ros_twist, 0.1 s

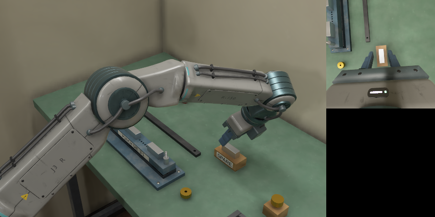R 681 -200 81, 15 47 -87, 95 -32 -1, 42. Camera -74 -520 730, 67 47 -57, 56 -82 -2

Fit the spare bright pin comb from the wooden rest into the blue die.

twist: {linear: {x: 0.000, y: -0.011, z: -0.098}, angular: {x: 0.00, y: 0.00, z: 0.00}}
gripper: {position: 0.042}
